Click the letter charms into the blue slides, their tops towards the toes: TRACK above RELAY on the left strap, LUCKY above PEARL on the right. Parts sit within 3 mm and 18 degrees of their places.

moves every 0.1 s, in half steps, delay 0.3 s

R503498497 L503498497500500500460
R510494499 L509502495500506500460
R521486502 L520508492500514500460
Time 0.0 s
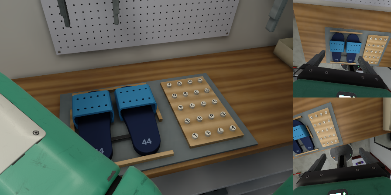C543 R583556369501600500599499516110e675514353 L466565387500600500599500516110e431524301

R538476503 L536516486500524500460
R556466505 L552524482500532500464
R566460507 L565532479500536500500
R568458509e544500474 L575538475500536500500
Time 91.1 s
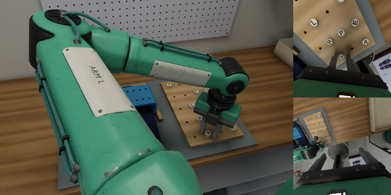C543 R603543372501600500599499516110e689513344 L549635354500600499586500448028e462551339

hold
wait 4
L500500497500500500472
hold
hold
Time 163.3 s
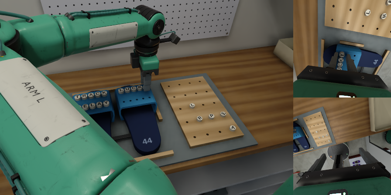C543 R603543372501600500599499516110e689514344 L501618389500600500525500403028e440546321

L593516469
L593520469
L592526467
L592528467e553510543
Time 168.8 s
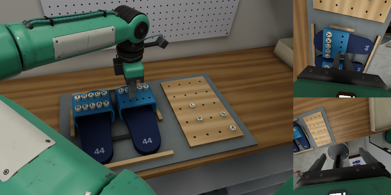C543 R603543372501600500599499516110e689514344 L489613373501600500525499403015e428544305

L496504498
hold
hold
hold
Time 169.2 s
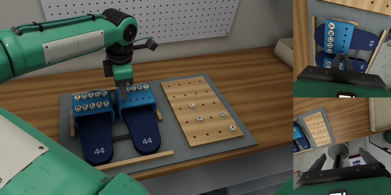C543 R603543372501600500599499516110e689514344 L483615373500600500525499403015e426546302

hold
hold
L503498497
hold
hold
L501498499
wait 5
L503508497e505498509
L504518499e504498507
L504522499e504504507
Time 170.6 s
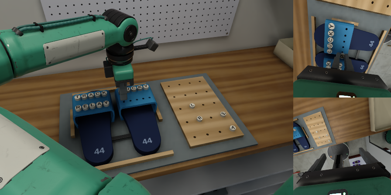C543 R603543372501600500599499516110e689514344 L484615373500600500525500403015e426546302

L501520499
L500512497
hold
hold
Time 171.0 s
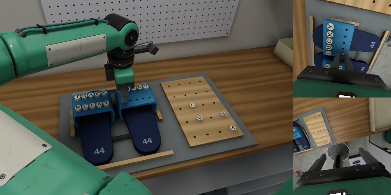C543 R603543372501600500599499516110e689514344 L484619373500600500525500403015e426546303

L501514499
L501524499
L501526499
L501524499
L501510499
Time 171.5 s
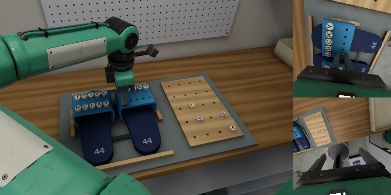C543 R603543371501600500599499516110e689514344 L484620373500600500525500403015e427547303

L500496497
L501492499
hold
hold
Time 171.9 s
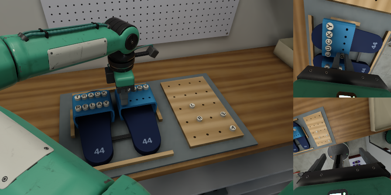C543 R603543371501600500599499516110e689514345 L484620373500600500525500403015e427547303

L502492496
hold
hold
hold
